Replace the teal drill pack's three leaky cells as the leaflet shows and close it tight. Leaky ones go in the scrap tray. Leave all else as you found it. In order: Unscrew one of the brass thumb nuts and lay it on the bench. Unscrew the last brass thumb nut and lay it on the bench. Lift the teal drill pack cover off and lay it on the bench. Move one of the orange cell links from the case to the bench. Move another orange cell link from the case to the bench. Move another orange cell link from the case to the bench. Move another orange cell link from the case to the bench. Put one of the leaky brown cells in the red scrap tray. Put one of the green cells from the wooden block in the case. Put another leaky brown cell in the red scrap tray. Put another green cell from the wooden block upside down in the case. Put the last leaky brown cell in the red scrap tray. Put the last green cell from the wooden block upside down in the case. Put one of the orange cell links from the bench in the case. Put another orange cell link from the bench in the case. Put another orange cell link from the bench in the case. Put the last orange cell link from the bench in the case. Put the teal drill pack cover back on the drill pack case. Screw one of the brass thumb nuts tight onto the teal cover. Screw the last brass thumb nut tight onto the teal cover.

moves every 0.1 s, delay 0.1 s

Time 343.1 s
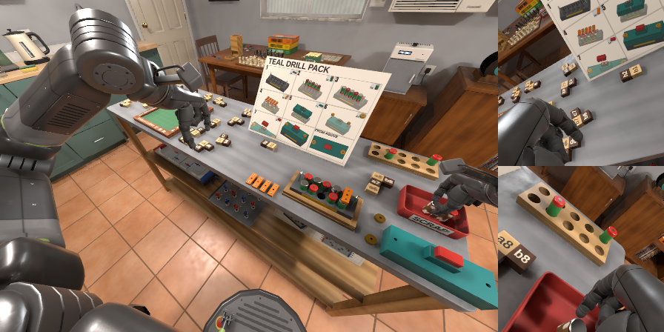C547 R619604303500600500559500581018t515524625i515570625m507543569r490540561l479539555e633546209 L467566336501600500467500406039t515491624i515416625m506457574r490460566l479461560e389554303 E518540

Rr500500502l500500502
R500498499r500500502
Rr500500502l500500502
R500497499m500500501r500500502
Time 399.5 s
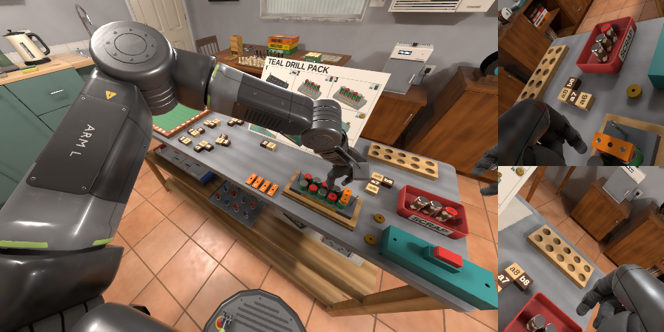C547 R611571297500600500548500588022t515521624i515573626m507543574r490540566l479539560e633555212 L558596317500600500403500476016t515475624i515433625m507455564r490458557l478459552e459524318 E518540

L499479499r500501506l501501505
L498487500m500502504l501500503e498493497
L499493499m500501504r500501505l500500503e501494497
Lm500501504r500500502l500500502e502497498
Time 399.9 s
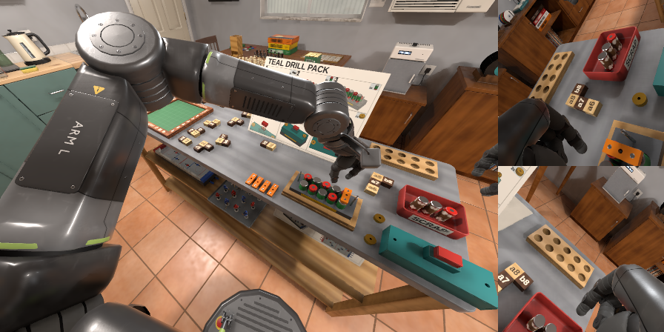C547 R611571297500600500548500588022t515521624i515573626m507543574r490540566l479539560e633555212 L558590317500600500403500476014t515474624i515433625m507457570r490459564l478460557e458522317 E518540

Lr500500502
Lm500500502
L496498501t500504500i500495500m499499502
L490496502501498500500t500510500i500489500l501501501
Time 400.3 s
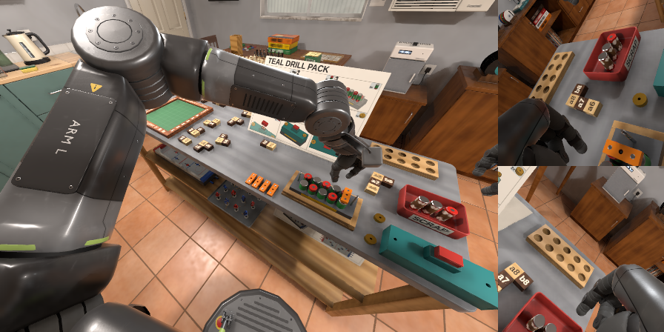C547 R611570297500600500548500588022t515521624i515573626m507543574r490540566l479539560e633555212 L558589317500600500403500476014t515474624i515433625m507457573r490460566l478460559e458521316 E518540

L481495505500496500500t500515500i500485500
L471493509500493499500
L461493512500490499500
L453493515500486500500e461486493
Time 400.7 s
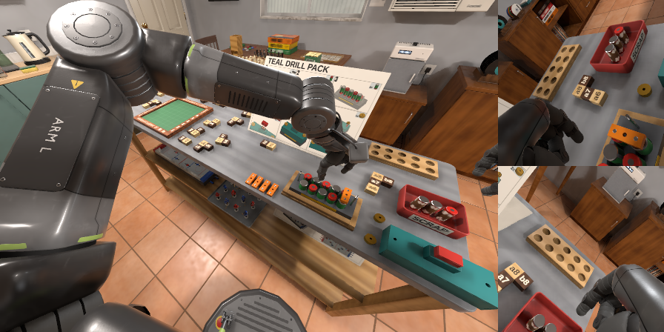C547 R611570297500600501548500588022t515521624i515573626m507543574r490540566l479539560e633555212 L550587320500600500405500470036t515488624i515418626m506457574r490460566l479461560e452519316 E518540

L448495516500484501500i500499500e459485490
L445497517500482501500
L444499517500481500500
L444501518500480500500
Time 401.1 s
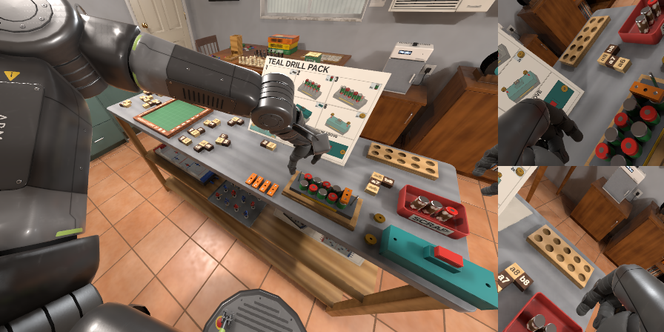C547 R611570297500600501548500588022t515521624i515573626m507543574r490540566l479539560e633555212 L529586327500600500415500448038t515490624i515417625m506457574r490460566l479461560e432514313 E518540

L444504518500480500500e459500488
L445508518500481501500e461503488
L448513516500483501500e461515493
L454519514500485501500e463525498
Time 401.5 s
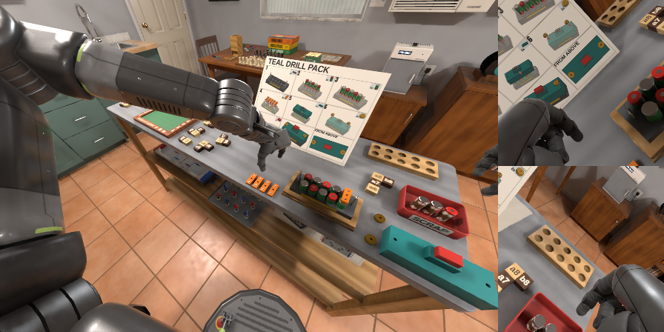C547 R611570297500600501548500588022t515521624i515573626m507543574r490540566l479539560e633555211 L511588333501600500428501430039t515490624i515417625m506457574r490460566l479461560e420515309 E518540

L463523511500488500500e472526500
L476525507500491500500e483525504
L488524503500494500500e492523507
L496521501
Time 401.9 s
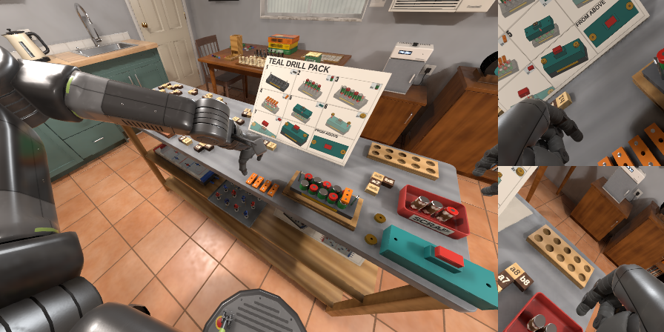C547 R611570297500600501548500588022t515521624i515573626m507543574r490540566l479539560e634555211 L499599338501600500440500420039t515490624i515417625m506457574r490460566l479461560e408526310 E518540

L498516500
hold
hold
hold
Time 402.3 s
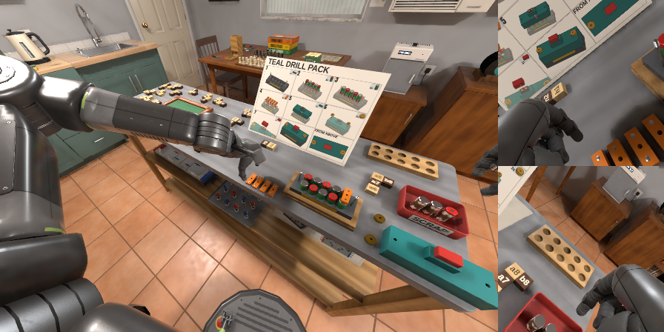C547 R611571297500600500548500588022t515521624i515573626m507543574r490540566l479539560e633555211 L499603338500600500441500419039t515490624i515417625m506457574r490460566l479461560e408529311 E518540

L500505499500499500500
L500512499
L500519499500498500500
L499521499
L499519499
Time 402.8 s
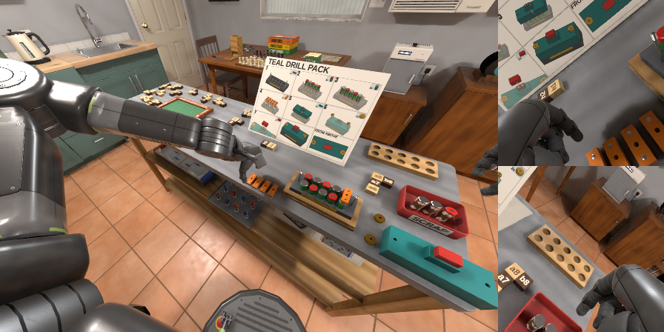C547 R611571297500600500548500588022t515521624i515573626m507543574r490540566l479539560e633555211 L499607338500600500442500419039t515490624i515417625m506457574r490460566l479461560e409531313 E518540

L499516499500499500500
hold
L499503499
hold
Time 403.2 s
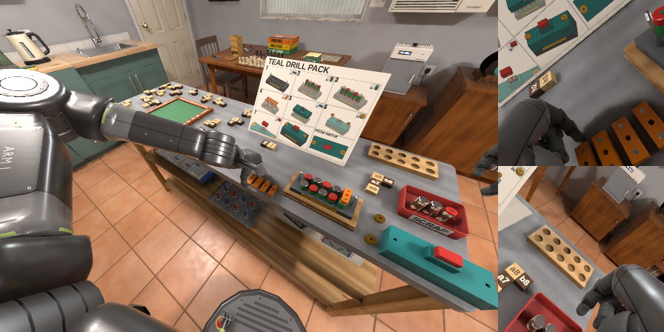C547 R611571297500600500548500588022t515521624i515573626m507543574r490540566l479539560e633555212 L499613338500600500443500418038t515490624i515417625m506457574r490460566l479461560e411535315 E518540

hold
Lt500495500i500505500
hold
Lt500495500
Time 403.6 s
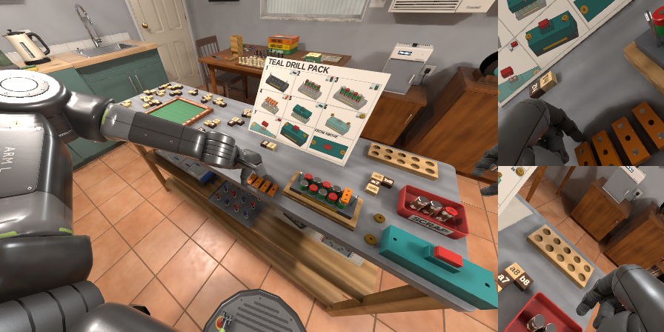C547 R611571297500600501548500588022t515521624i515573626m507543574r490540566l479539560e633555212 L499613338501600501443501418036t515488624i515417625m506457574r490460566l479461560e411535315 E518540

Lt500496500i500505500
Lt500501500
Li500505500
Li500505500
Li500505500
Li500505500
Lt500496500i501504500
Lt500490499i501510499m501500497r500500498l500499498
Lt501484498i502516498r500500497l501500497
Lt500490499i501510499m500500497l501500497
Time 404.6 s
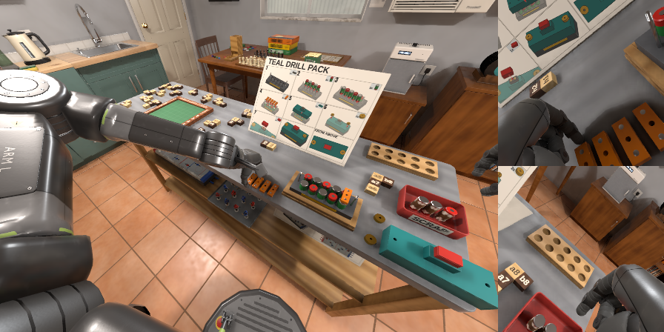C547 R611571297500600501548500588022t515521624i515573626m507543574r490540566l479539560e633555212 L499613338501600501443501418029t515483624i515423625m506456573r490460565l479461558e411535315 E518540

Lt500488499i501511499m500500497r500500497l501500498
Lt500487498i501512498m500500497r500500497l500500498
Lt500486498i501514498m500500497l500500498
Lt501484497i502515497m500500497r500500497l500500498
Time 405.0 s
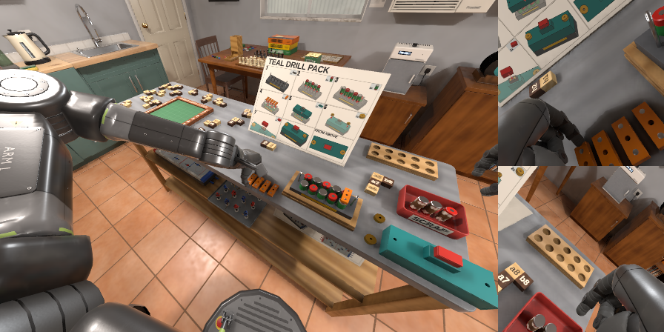C547 R611571297500600501548500588022t515521624i515573626m507543574r490540566l479539560e633555212 L499613338500600500443500418027t515482624i515424625m506456569r490460561l479461555e411535315 E518540

Lt501483497i502516497m500500497l500499498
hold
Lm500500497r500499498l500499498
hold
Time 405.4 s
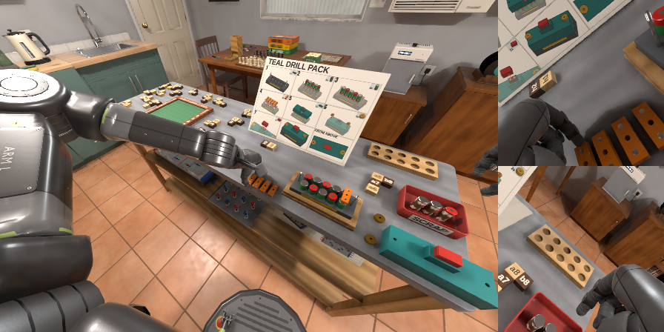C547 R611571297500600501548500588022t515521624i515573626m507543574r490540566l479539560e633555212 L499613338500600500443500418027t515482624i515424625m506456565r490460559l479460553e411535315 E518540

L499498500
L499490500m500499499r500499498l500499499e499491497
L501478499e499483494
L504465497
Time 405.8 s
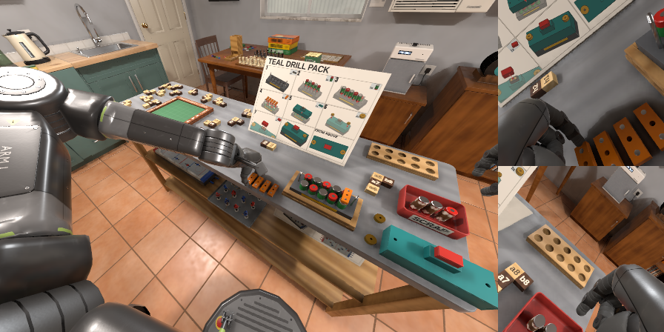C547 R611571297500600500548500588022t515521624i515573626m507543574r490540566l479539560e633555211 L499611338500600500443500418027t515482624i515424625m506456563r490459557l478459551e411534314 E518540

L512459493r499498499
L524455489500501500500
L536458484
L545463481e542470503
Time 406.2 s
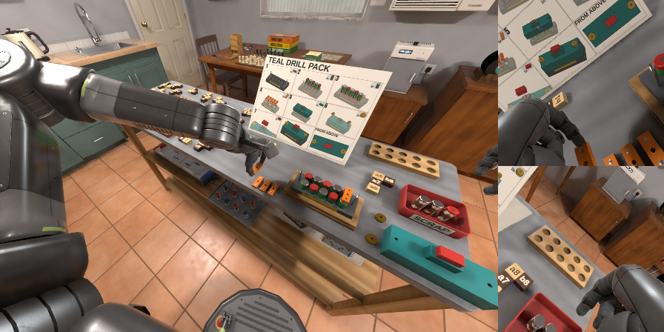C547 R611570297500600501548500588022t515521624i515573626m507543574r490540566l479539560e634554211 L505595335500600500443500418027t515482624i515424625m506455563r490457556l478458551e413525312 E518540

L550470478500501500500e550472503
L553476477e554476502
L554482476e556484502
L554486476e557488500
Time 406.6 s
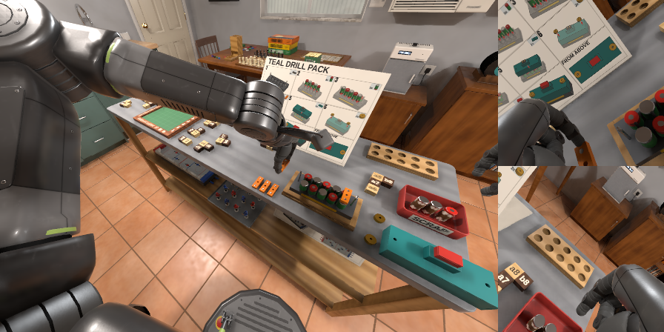C547 R611571297500600500548500588022t515521624i515573626m507543574r490540566l479539560e633555212 L524585327500600500442500419027t515482624i515424625m506455563r490457556l478458551e430515313 E518540

L554491476500501500500e558490497
L554497476
L551503477
L544511480
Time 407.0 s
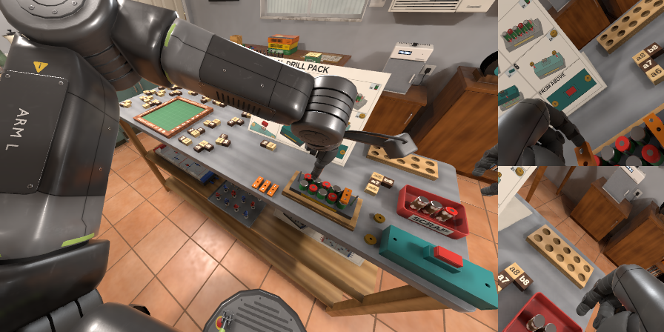C547 R611571297500600500548500588022t515521624i515573626m507543574r490540566l479539560e633555212 L547583317499600500441499419027t515482624i515424625m506455563r490457556l478458551e457512312 E518540

L531517486
L517521492e524509499
L506522496e514508501
L500520499t502483497i501516497e508507502
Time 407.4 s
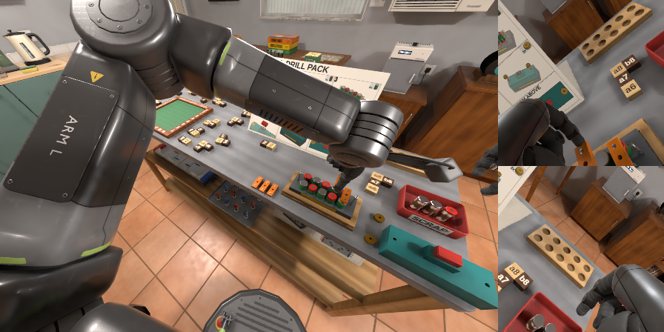C547 R611571297500600500548500588022t515521624i515573626m507543574r490540566l479539560e633554212 L555589313499600500441499419027t515482624i515424625m506455563r490457556l478458551e467515311 E518540

L499514499
hold
hold
L499499500
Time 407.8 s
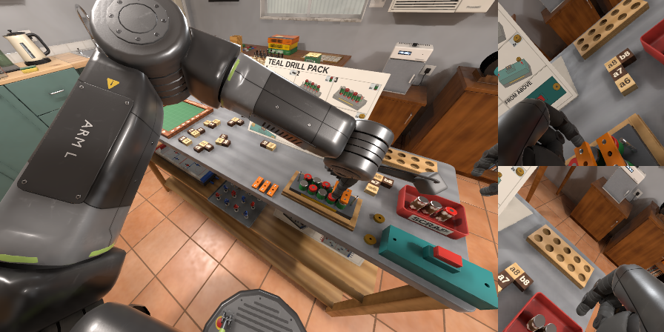C547 R611571297500600500548500588022t515521624i515573626m507543574r490540566l479539560e633555212 L556595313500600500441499419027t516482624i515424625m506455563r490457556l478458551e469517312 E518540

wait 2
L498500500501501500500
L498500500501502500500
L498501500502502500500
L499501500502502500500
